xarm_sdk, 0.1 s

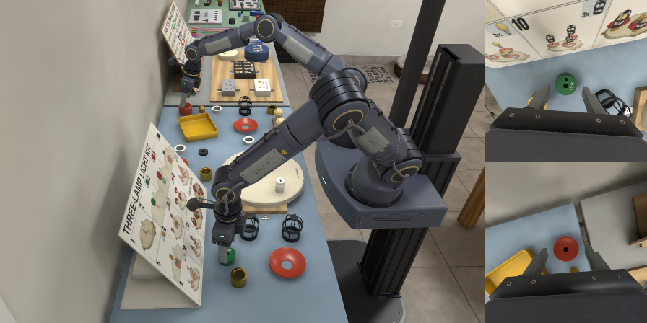R 648 -485 62, 25 -5 -97, -20 -98 0, 74. L 490 297 47, 0 0 -100, -29 -96 0, 64. Base. Camera 504 967 854, -6 -79 -61, -100 5 2
right.set_servo_cartesian([647.8, -484.6, 62.0, 180.0, -14.8, -11.6])
right.set_gripper_position(572)
left.set_servo_cartesian([489.6, 297.4, 47.3, 179.8, -0.2, -17.1])
left.set_gripper_position(496)
base.move(0.0, 0.0, 0.0)

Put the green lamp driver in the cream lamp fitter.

right.set_servo_cartesian([647.3, -483.8, 62.9, 180.0, -14.8, -11.6])
left.set_servo_cartesian([489.2, 297.9, 47.6, 179.8, -0.2, -17.1])
base.move(0.1, 0.0, 0.0)
